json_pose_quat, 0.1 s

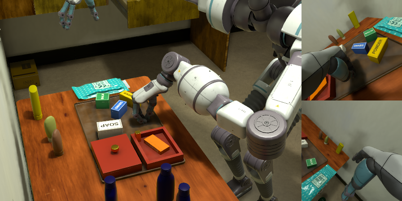R 631 -543 291, 0 0 -100, 100 0 0, 119, tips 21 -14 152, 30 130 154, 6 130 155. L 612 -123 27, 1 0 -100, -95 31 0, 0, tips 21 -49 153, 30 -64 155, 6 -65 154. Base. Camera 1374 920 972, -50 -66 -56, -80 61 0
{"right": {"position": [0.631, -0.543, 0.291], "rotation": [0.000, 0.707, 0.707, 0.000], "gripper": 0.119, "thumb": [0.021, -0.014, 0.152], "index": [0.030, 0.130, 0.154], "middle": [0.006, 0.130, 0.155]}, "left": {"position": [0.612, -0.123, 0.027], "rotation": [0.004, -0.587, 0.809, 0.000], "gripper": 0.000, "thumb": [0.021, -0.049, 0.153], "index": [0.030, -0.064, 0.155], "middle": [0.006, -0.065, 0.154]}, "base": [0.000, 0.000, 0.000]}

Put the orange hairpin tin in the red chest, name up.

{"right": {"position": [0.631, -0.543, 0.292]}, "left": {"position": [0.614, -0.120, 0.057], "rotation": [0.004, -0.587, 0.809, -0.001], "gripper": 0.032, "thumb": [0.022, -0.029, 0.154], "index": [0.030, -0.086, 0.155], "middle": [0.006, -0.086, 0.155]}}
